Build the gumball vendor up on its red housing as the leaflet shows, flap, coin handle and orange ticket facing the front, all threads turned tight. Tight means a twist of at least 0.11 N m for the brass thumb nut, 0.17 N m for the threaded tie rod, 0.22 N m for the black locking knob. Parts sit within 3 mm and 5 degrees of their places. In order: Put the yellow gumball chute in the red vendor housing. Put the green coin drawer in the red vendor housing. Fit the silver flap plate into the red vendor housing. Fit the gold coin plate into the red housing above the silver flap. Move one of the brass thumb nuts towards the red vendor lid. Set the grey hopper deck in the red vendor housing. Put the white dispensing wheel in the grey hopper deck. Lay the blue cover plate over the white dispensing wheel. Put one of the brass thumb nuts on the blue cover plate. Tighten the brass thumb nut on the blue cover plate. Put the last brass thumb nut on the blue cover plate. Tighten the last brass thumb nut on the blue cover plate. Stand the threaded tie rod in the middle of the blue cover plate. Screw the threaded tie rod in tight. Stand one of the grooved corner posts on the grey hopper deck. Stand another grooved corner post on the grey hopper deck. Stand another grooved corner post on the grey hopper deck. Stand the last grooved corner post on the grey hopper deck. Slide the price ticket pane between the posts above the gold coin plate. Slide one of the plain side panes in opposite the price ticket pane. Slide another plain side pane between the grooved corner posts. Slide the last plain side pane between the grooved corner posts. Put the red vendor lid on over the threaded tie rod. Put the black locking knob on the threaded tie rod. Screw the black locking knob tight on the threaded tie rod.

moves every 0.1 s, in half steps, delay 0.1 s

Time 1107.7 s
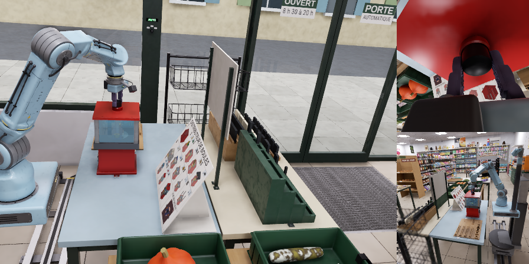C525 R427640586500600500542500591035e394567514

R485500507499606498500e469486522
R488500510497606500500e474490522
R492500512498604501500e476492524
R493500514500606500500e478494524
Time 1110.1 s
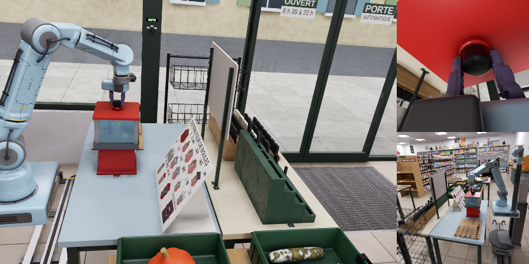C525 R433640589501600499402501518042e381564532

R501500507500464500500
R501500513500436500500
R498500515500410500500
R493500519500396500500
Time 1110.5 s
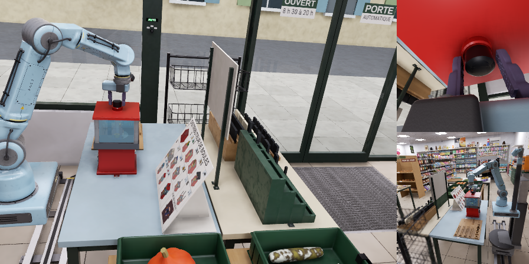C525 R434640590501600500400501493043e382564532

R489500518500394500500
R489500515500392500500e515504493
R484500512500392500500e515502490
R482500507500394500500
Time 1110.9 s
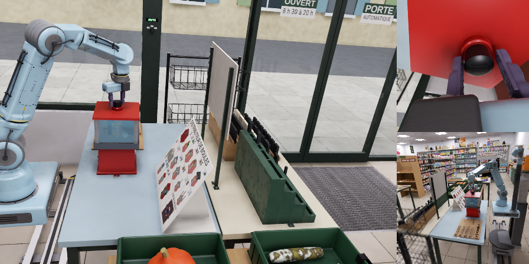C525 R431640594501600500444501417043e385565531

R480500504500392500500
R480500501500392500500
R482500497500392500500
R482500494500394500500
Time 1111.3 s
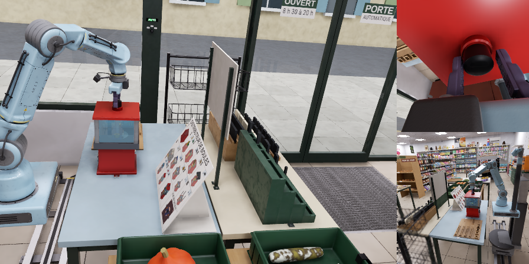C525 R427640595501600500522500402043e385565528

R482500489500394500500
R485500486500396500500e503500479
R488500484500396500500e506500476
R493500482500398500500
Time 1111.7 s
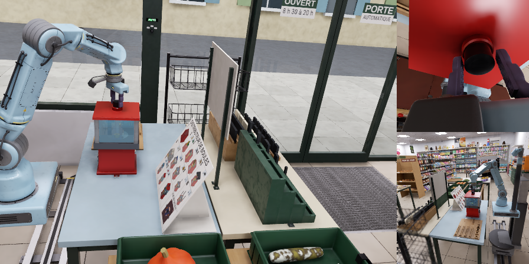C525 R424640593500600500585500447043e386564524

R497498481500396500500
R500500482500398500500
R504502480500396500500
R507500483500398500500e522508473
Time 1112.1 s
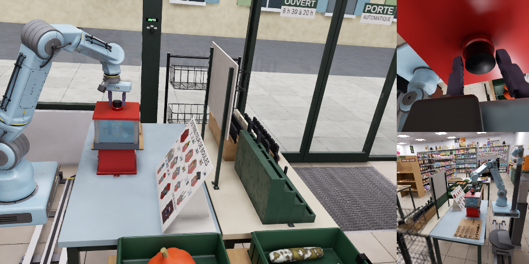C525 R423640589500600500599500513043e387564520

R510500484500398500500e532512472
R514500485498396501500
R515500490500398500500
R515500493500416500500
